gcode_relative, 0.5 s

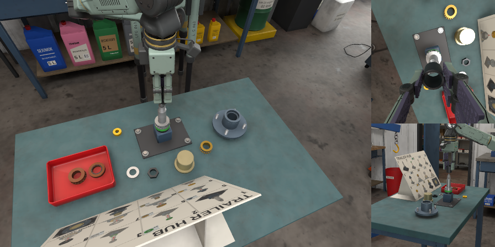R 703 -61 223, 0 0 -100, 100 -2 0, 31. Base. Camera 1107 -88 642, -57 14 -81, 15 99 7

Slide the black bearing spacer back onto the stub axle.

G91 G1 X0.5 Y-1.8 Z-6.0 A0.0 B0.0 C0.0 S20.6
